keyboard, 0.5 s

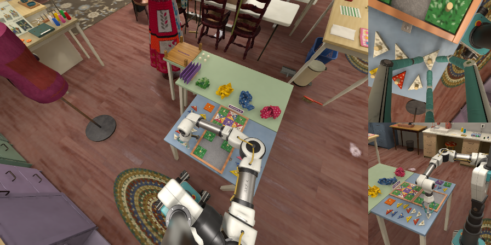R 3 995 327, 0 100 0, -65 0 -76, 35, tips 0 -24 199, 21 12 200, -21 12 199. Base. Camera 1035, -1 89 45, 100 1 0

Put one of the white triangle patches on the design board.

> d1 f14 w1 x28 thumb 0 9 0 index -8 -5 0 middle 7 -4 0
